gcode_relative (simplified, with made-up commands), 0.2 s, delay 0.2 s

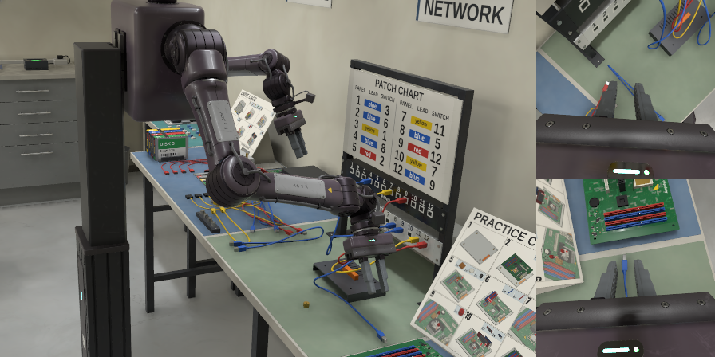R 424 -493 119, -5 -60 -80, -100 8 0, 23. L 488 45 287, 28 -32 -90, -76 -64 -1, 23. Base. Camera -369 -1570 805, 40 86 -31, 91 -41 4

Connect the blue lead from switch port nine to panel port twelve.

T1 G91 G1 X0.4 Y-2.7 Z-11.0
